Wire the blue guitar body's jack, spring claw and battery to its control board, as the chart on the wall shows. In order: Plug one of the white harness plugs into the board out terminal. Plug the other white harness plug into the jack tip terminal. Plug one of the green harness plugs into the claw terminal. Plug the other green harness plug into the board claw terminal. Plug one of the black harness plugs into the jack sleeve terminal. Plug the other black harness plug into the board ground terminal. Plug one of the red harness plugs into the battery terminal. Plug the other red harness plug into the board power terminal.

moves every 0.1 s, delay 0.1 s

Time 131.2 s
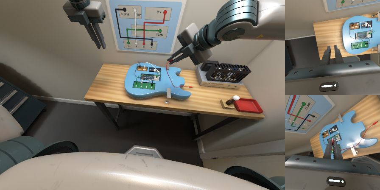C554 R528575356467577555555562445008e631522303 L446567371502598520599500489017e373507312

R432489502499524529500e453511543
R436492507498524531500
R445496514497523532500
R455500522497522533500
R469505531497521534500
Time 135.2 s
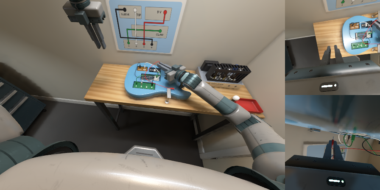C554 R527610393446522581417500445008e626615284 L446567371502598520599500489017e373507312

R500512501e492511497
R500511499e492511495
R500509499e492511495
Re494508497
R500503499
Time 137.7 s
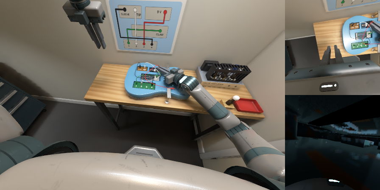C554 R527618394446525581417500445008e619625279 L446567371502598520599500489017e373507312

R501497498501500500509 L519503493498523493500
R506496489 L535507490498532491500
R512493479 L548510487499534490500
R518483471 L559512484500533489500e514514520
R521473469 L565513482501531489500e519512522
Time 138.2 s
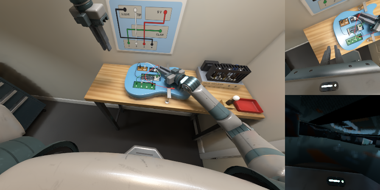C554 R530616390446524581417500445017e623624275 L458570368518597515589490455026e374513316

R517465475501499495500 L568515481501528490500
R511463483502497488500 L568516481502526490500
R507465491503495477500 L567517481503524490500
R506471494504493469500 L566517482503523490500e529515526
R506476494504490465500 L565518482504522490500
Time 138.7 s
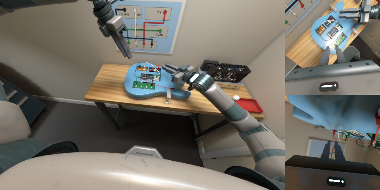C554 R535603382448531580420515442017e632611280 L486577361535593507563481425026e384518326

R508478493504488463500 L565518481505521490500
R509479492503486463500e516435531 L566519481505521489500
R511479492502485463500 L565520481506521489500
R512480491502484464500 L564522482507521488500e537528524
R514480490501483464500 L563523482508522488500e536529522
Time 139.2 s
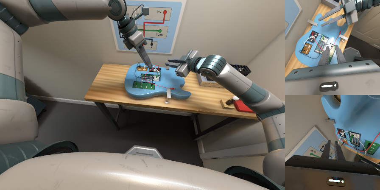C554 R539594380456551574450554432017e638586293 L513585354549587500534480408026e399526337

R514480489500481465500 L562525482509523486500e537536521
R516480488499479466500 L561527483510524485500e534542519
R517480487499478467500 L556531485512525483500e529551516
R518480486498477468500 L548533486513525482500e523557512
R520480485497476469500 L533532490511519486500e514550508
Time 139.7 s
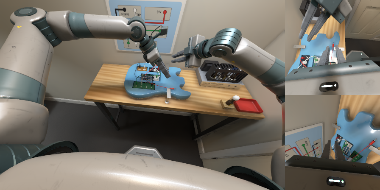C554 R545586376467570563502568426017e640564298 L538597348564577491497491400026e412543345

R520480484496475469500 L519530493507511491500e509537504
R522481483495474470500 L508523497
R523481483495472471500 L502515498
R525481482494471473500 L500508499
R526481480493471474500
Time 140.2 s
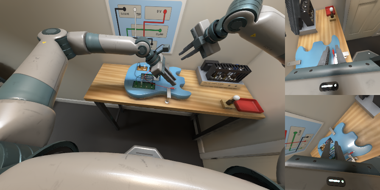C554 R555578369480585549555551434017e639548300 L546606346570571488483500401026e414552345

R527481480491470475500
R529481479490470476500
R530482478489469477500
R530482478489469479500e500474496
R528484479490471482500e502468491 L499499499
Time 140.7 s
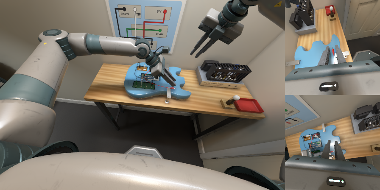C554 R567571361493595532591519462017e639537299 L546607346570571488484500401026e414552345

R524486482491476486500e502463488
R517490487493484490500e501473491
R510494492496491494500
R504497496498496497500
R501498498499498499500
